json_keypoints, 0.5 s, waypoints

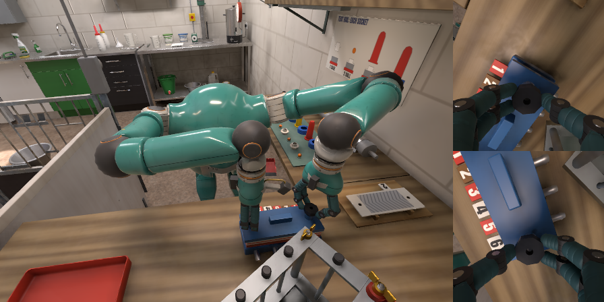R 486 36 106, -1 2 -100, 95 -31 -1, 27, tips 0 -22 145, 12 22 146, -12 21 146. L 490 197 105, -1 -1 -100, 89 46 -2, 27, tips 0 22 145, 12 -21 146, -12 -22 147. Base. Camera 797 -46 552, -80 8 -60, 13 99 -5
{"right": {"points": [486.8, 33.7, 225.9, 463.6, 43.7, 106.2, 508.2, 29.3, 105.5], "thumb": [0.0, -22.4, 144.8], "index": [11.5, 22.2, 146.3], "middle": [-11.5, 20.9, 146.1]}, "left": {"points": [491.1, 198.2, 224.9, 510.1, 208.0, 104.5, 468.9, 186.4, 105.2], "thumb": [0.0, 21.9, 144.8], "index": [11.5, -21.2, 146.4], "middle": [-11.5, -22.4, 146.8]}, "base": [0.0, 0.0, 0.000]}

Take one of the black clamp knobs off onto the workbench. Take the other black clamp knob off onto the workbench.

{"right": {"points": [487.5, 32.5, 228.8, 473.2, 23.6, 108.8, 498.7, 44.1, 108.7], "thumb": [0.0, -13.2, 141.7], "index": [11.5, 15.6, 144.2], "middle": [-11.5, 15.0, 144.1]}, "left": {"points": [488.8, 199.2, 227.9, 489.5, 214.7, 107.8, 486.2, 182.3, 108.0], "thumb": [0.0, 12.3, 141.7], "index": [11.5, -14.6, 144.2], "middle": [-11.5, -14.3, 144.3]}, "base": [-1.0, 0.1, 0.001]}
